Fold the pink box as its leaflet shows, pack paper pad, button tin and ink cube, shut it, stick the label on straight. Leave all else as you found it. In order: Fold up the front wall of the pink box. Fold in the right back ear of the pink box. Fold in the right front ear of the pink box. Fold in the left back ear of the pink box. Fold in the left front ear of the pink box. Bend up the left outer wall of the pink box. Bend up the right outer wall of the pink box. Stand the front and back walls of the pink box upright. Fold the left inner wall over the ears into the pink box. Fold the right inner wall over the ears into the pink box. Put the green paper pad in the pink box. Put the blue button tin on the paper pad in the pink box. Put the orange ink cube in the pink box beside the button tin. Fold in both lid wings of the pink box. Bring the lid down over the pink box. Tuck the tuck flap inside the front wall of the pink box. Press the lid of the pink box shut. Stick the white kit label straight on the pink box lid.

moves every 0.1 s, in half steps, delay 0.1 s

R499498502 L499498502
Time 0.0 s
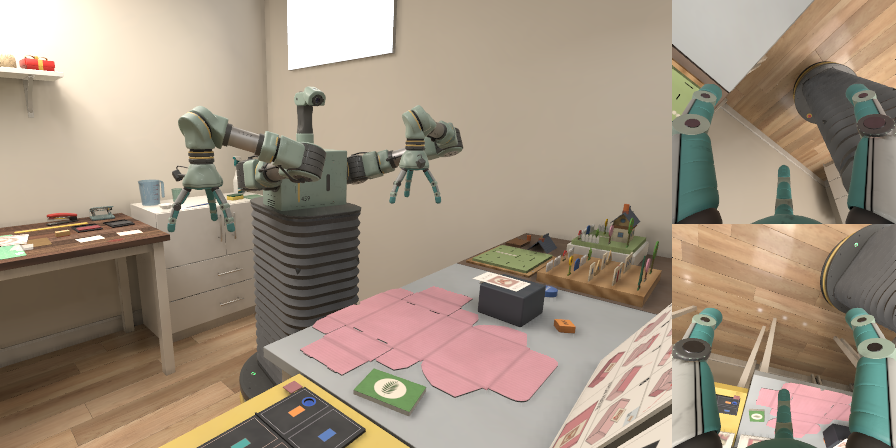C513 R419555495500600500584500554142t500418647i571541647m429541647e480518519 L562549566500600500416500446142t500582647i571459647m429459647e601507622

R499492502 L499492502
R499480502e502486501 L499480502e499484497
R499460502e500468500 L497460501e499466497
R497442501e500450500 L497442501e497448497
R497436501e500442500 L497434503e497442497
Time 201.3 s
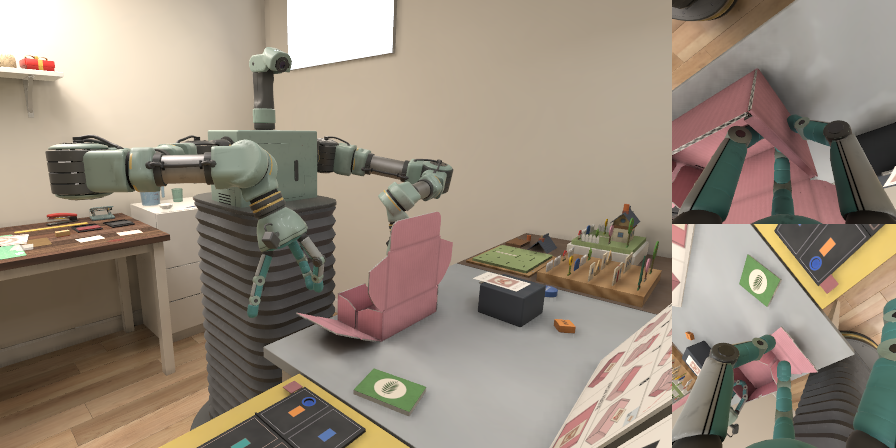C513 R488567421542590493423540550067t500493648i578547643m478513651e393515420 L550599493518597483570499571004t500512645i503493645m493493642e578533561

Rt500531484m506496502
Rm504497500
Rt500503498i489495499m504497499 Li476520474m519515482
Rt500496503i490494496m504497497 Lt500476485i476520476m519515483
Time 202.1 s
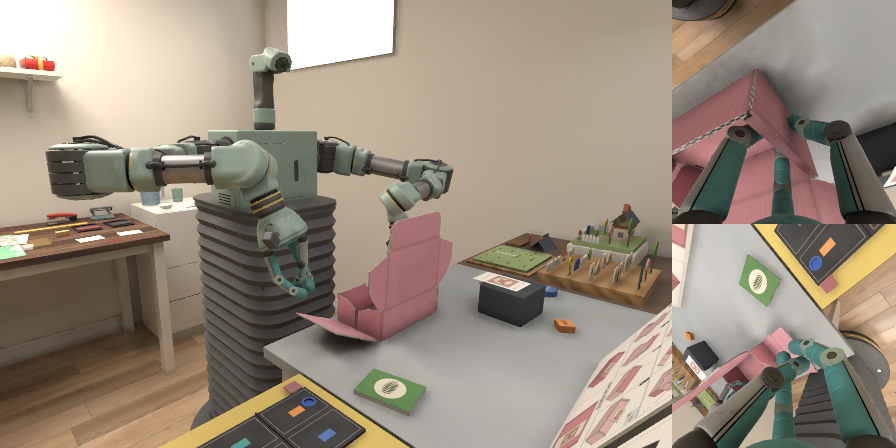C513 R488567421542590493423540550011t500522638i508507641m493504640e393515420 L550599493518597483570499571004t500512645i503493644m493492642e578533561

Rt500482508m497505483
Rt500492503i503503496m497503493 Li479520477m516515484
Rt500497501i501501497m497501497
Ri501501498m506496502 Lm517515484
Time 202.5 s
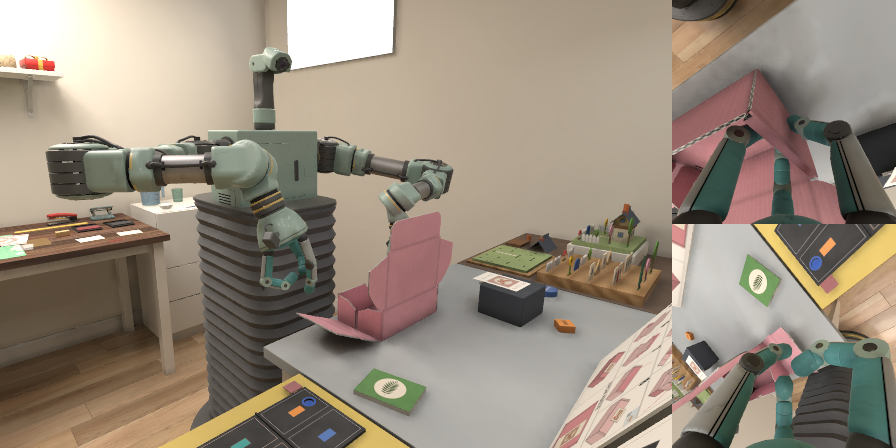C513 R488567421542590493423540550009t500502646i516509610m485509611e393515420 L550599493518597483570499571004t500512645i503493644m493492641e578533561

Rt500499500m506496502 Li478520478
Rm498501506 Li477520478m518515485
Rm491506508
Rm491506508 Lm519515485
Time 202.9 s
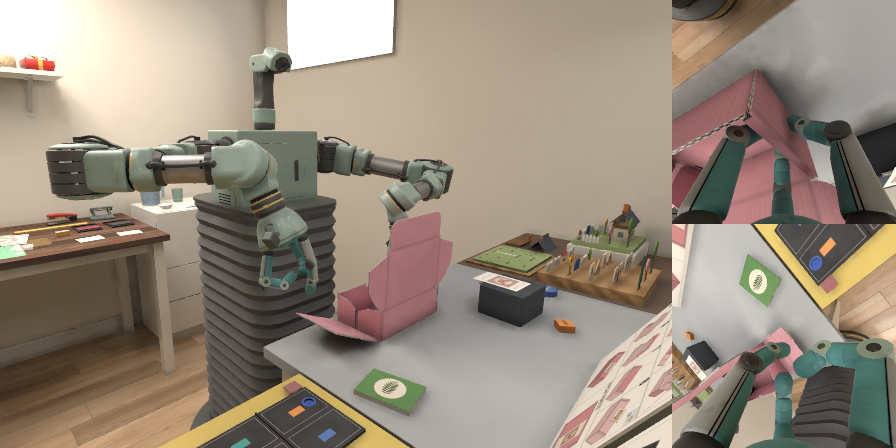C513 R488567421542590493423540550007t500500647i517510608m487507614e393515420 L550599493518597483570499571004t500512645i503493644m493492641e578533561

Rm494504507
Rm496502506 Li476520478
Rm497502505 Li476520477
Rm497502505 Li475520477m520516485
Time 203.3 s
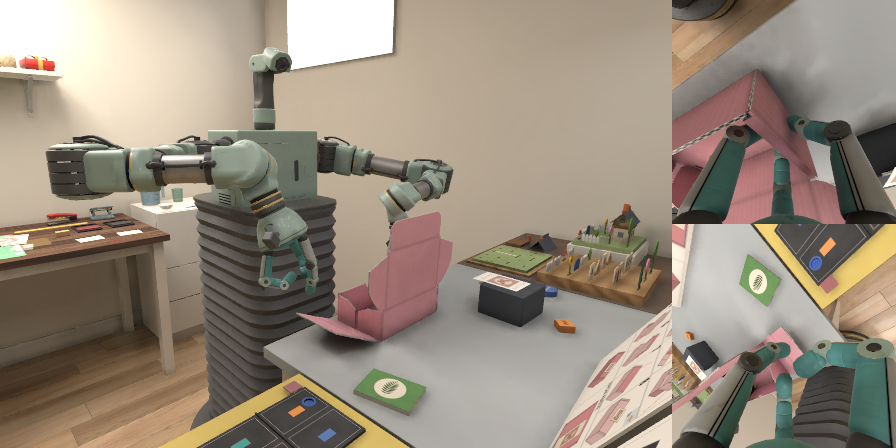C513 R488567421542590493423540550013t500500647i517510608m479512623e393515420 L550599493518597483570499571004t500512645i503493644m493492641e578533561

Rm497502505
Rm497502505
Rm496502505
Rm496502504
Rm496502504
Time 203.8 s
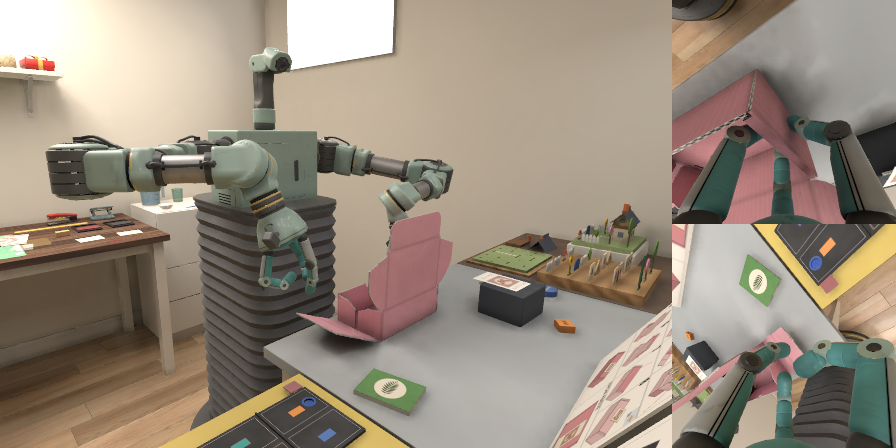C513 R488567421542590493423540550018t500500647i517510608m473516632e393515420 L550599493518597483570499571004t500512645i503493644m493492642e578533561

Rm496502504
Rm506496503
Rm495503504
Rm495503504
Rm492505504
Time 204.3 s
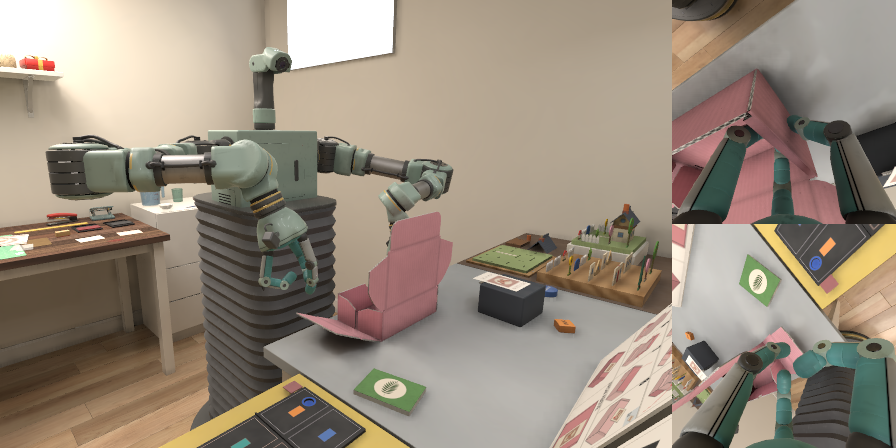C513 R488567421542590493423540550018t500500647i517510608m472516636e393515420 L550599493518597483570499571004t500512645i503493644m493492642e578533561

Rm494504503
Rm494503503
Rm495503503
Rm495503503
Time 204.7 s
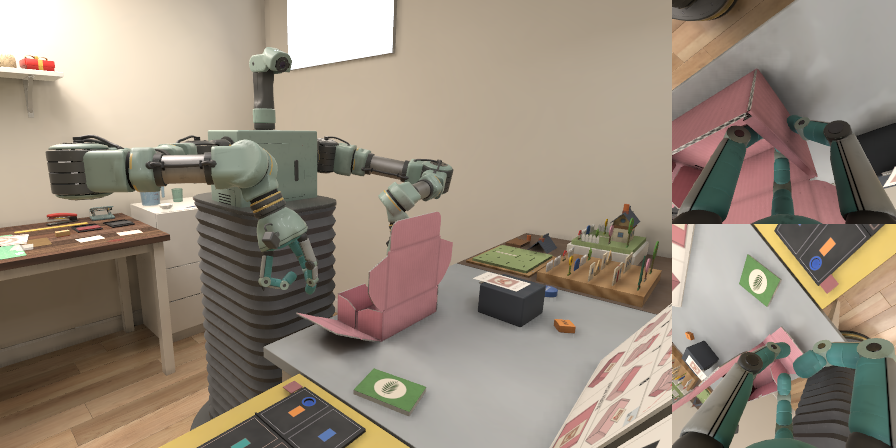C513 R488567421542590493423540550025t500500647i517510608m463521641e393515420 L550599493518597483570499571004t500512645i503493644m493492642e578533561

Rm495503503
Rm495503502
Rm495503502
Rm495503502
Rm495503502
Rm495503502
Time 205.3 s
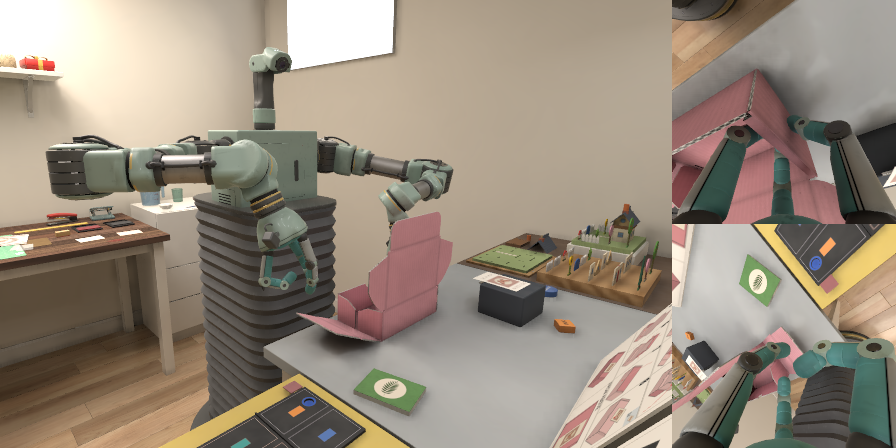C513 R488567421542590493423540550034t500500647i517510608m452528647e393515420 L550599493518597483570499571004t500512645i503493644m493492642e578533561

Rm495503501
R496504499m494503501
R479526482499500502500m494503501
R457556464497500503500m494503501
R446584454496502505500m494503500
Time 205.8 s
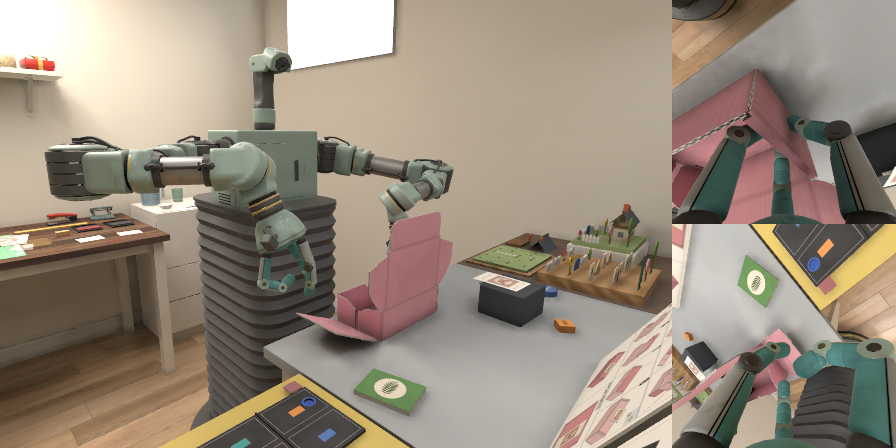C513 R486571419542591493423540549041t500500647i517510608m443533648e391517421 L550599493518597483570500571004t500512645i503493644m493492642e578533561

R450600455494502504500m494504500
R472602478494502504500m494504499e492538504
R499596504m494504499e518536498
R526568528499500502500m494503499e539530492
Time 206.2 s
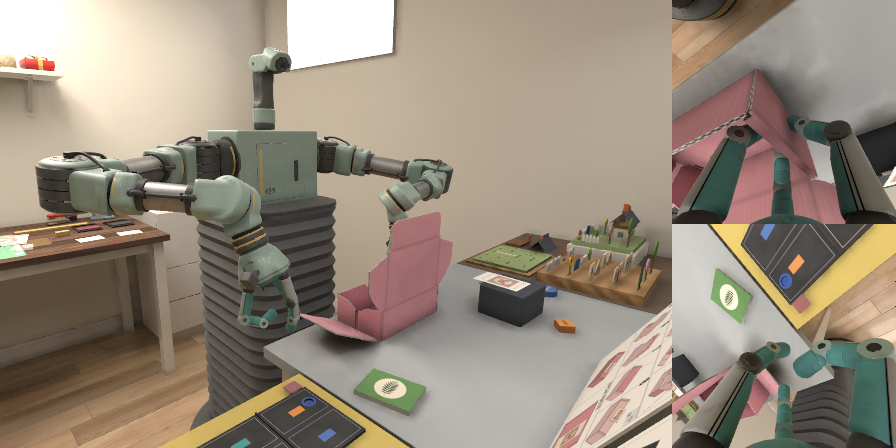C513 R480584414540591491422539549046t500500647i517510608m436537648e387521422 L550599493518597483570499571004t500512645i503493644m493492642e578533561

R542538542503500497500m495503499e541520491
R549498549513500488500m495503499
R549468549520500479500
R550450551526500473500
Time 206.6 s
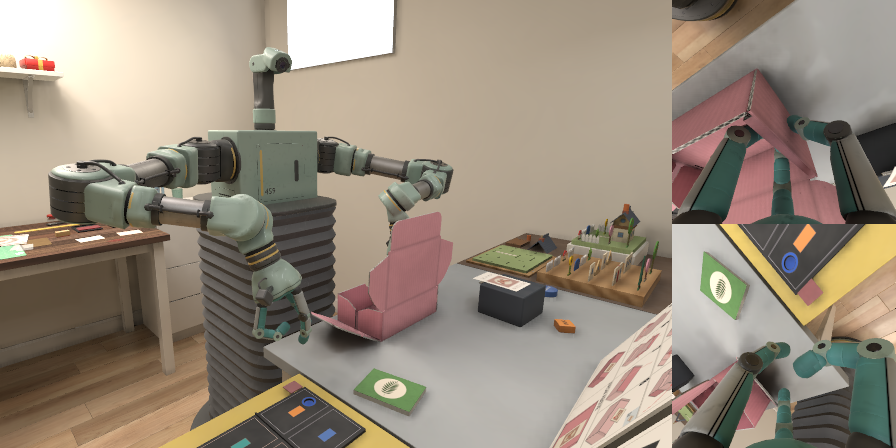C513 R487590420544590495424540551052t500500647i517510608m429541647e392525421 L550599493518597483570499571004t500512645i503493644m493492642e578533561

R553444554527500471500
R556446558527500471500
R560452559526500473500
R563462562523500476500m500499500
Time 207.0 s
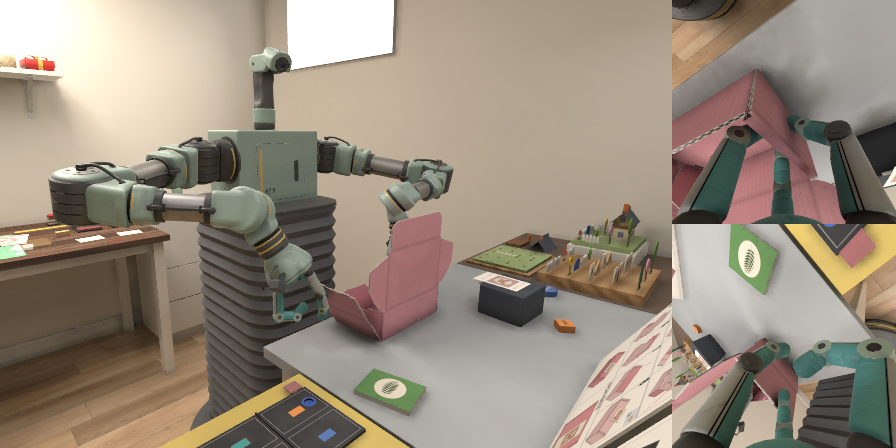C513 R495582428555583505429543556052t500500647i517510608m429542647e392526421 L550599493518597483570499571004t500512645i503493644m493492642e578533561

R562472560517500481500
R545482547
R528490529506500494500m499499499
Rm498499499
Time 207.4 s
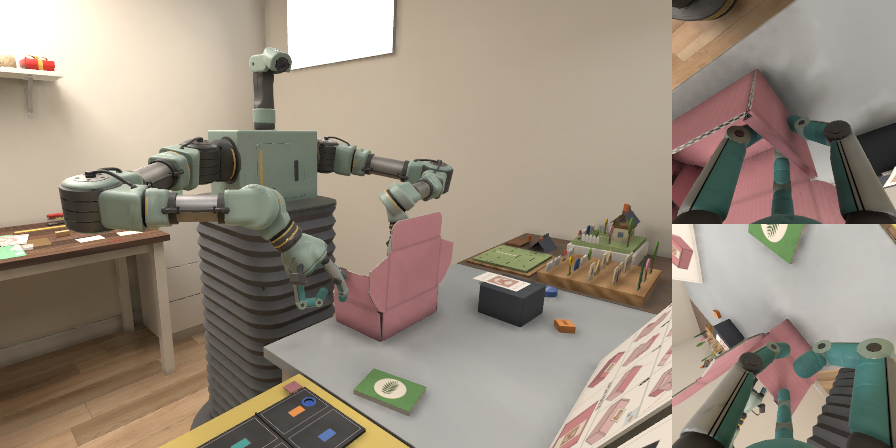C513 R504578436563577513434545560051t500500647i517510608m430541647e397529420 L550599493518597483570499571004t500512645i503493644m493492642e578533561

Rm496500498
Rm495501498
Rm496502499
R503500503m498502500
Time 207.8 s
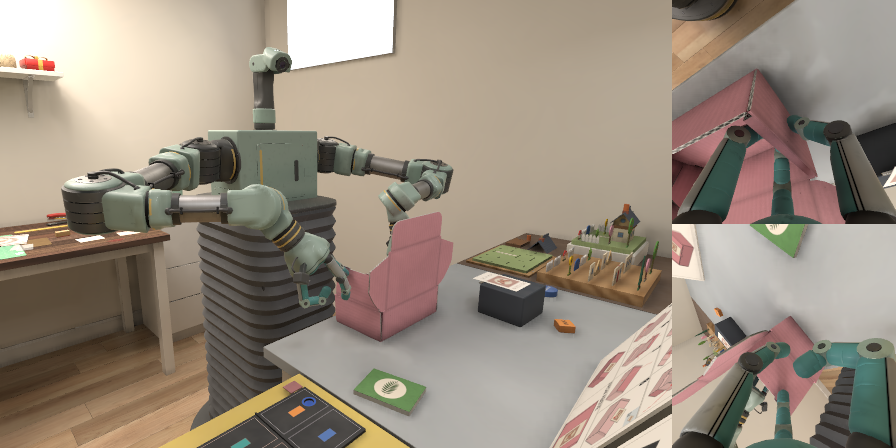C513 R505578437563576513434544561052t500500647i517510608m427540646e398529420 L550599493518597483570499571004t500512645i503493644m493492642e578533561

R517506519m501502501
R536512536497500503500m504501502
R549520549490500511500m506500502e583502493
R554526553484498522500m507498502e608492493
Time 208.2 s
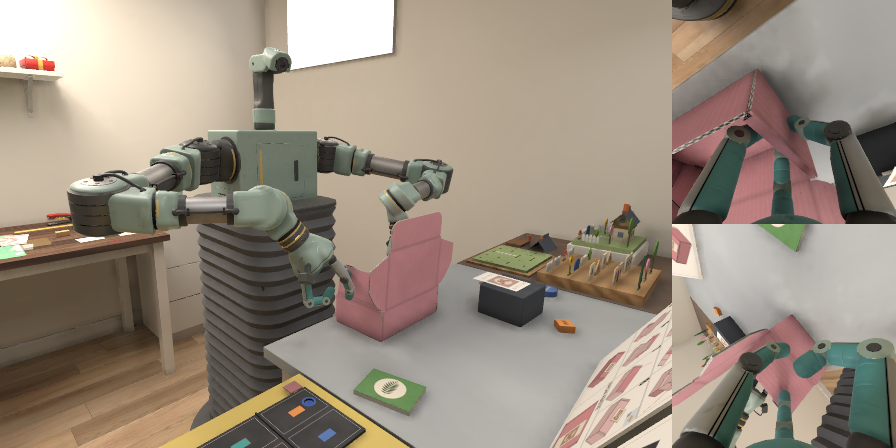C513 R509579441562577513433544560052t500500647i517510608m429543647e403530419 L550599493518597483570499571004t500512645i503493644m493492642e578533561

R550536545485498531500m502498500e620484497
R543542534491496539500m499497499e624480503
R534540524488498540500m497496498e618472507
R526532517482498538500m495495498
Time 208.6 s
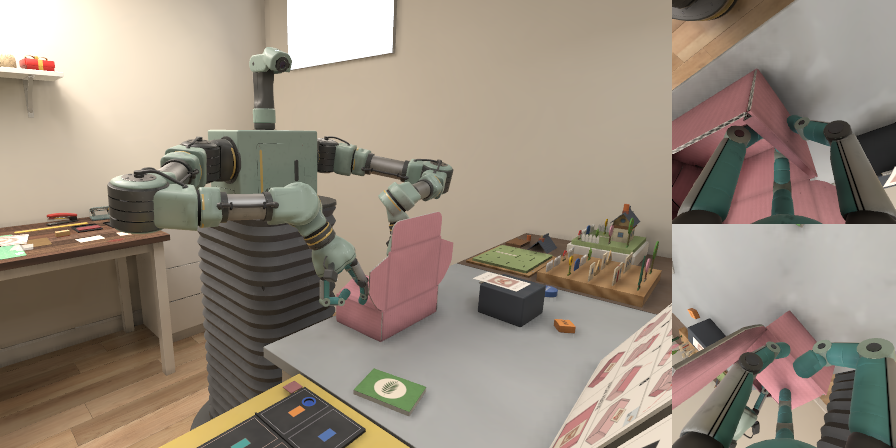C513 R515585447550586509426536557051t500500647i517510608m431541647e417529419 L550599493518597483570499571004t500512645i503493644m493492642e578533561

R517520512471498534500m495497499
R509510510464496530500m498499501
R506504508459496526500m506500504
R504502508457494525500m510504504
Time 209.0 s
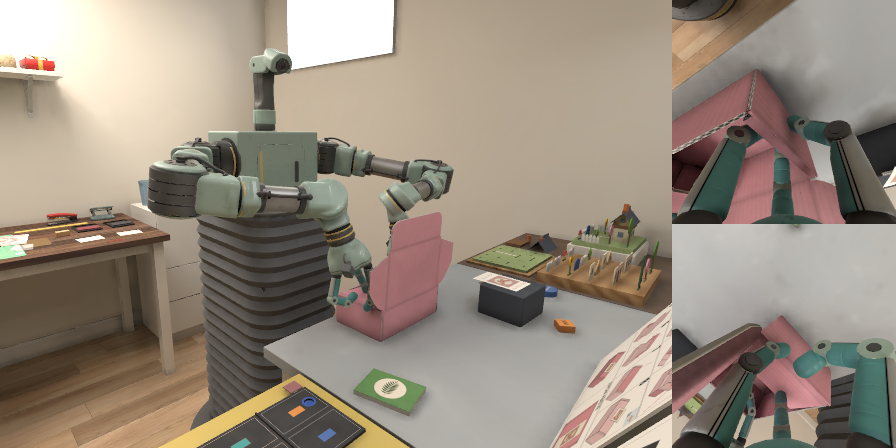C513 R517589448533595498419529551053t500500647i517510608m425537646e433523421 L550599493518597483570500571004t500512645i503493644m493492642e578533561

R504502508456492523500m513507504
R502502507457490521500m512508502
R501502504469492517500m510509501
Rm506508499
